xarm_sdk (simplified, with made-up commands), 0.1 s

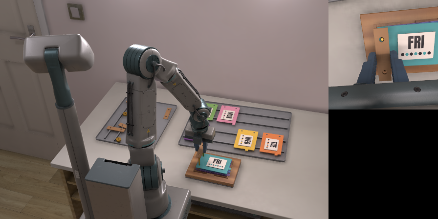R 376 -116 107, 14 1 -99, -4 -100 -2, 22. Base. Camera -898 -452 1285, 75 28 -59, 31 -95 -6
arm.set_servo_cartesian([375.7, -115.8, 107.4, -178.9, -8.2, -2.6])
arm.set_gripper_position(168)
base.move(0.0, 0.0, 0.0)

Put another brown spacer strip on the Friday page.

arm.set_servo_cartesian([375.7, -115.7, 101.3, -179.0, -8.2, -2.6])
arm.set_gripper_position(144)
